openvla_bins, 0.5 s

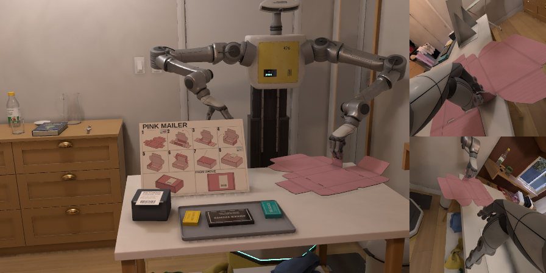R 63 -47 1946, 2 97 25, 90 9 -44, 104, tips 9 -10 133, 25 113 135, 6 113 135, -11 114 131. L 603 85 1937, 4 97 26, 88 -16 46, 0, tips 17 -41 134, 27 -54 135, 6 -56 134, -11 -56 132. Base. Camera 633, -2 -97 -25

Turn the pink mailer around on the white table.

128 128 128 128 128 128 255 128 128 128 128 128 128 128 128 128 128 128 128 108 127 130 129 88 117 0 128 128 128 128 128 128 128 128 128 128 129 127 128 128 128
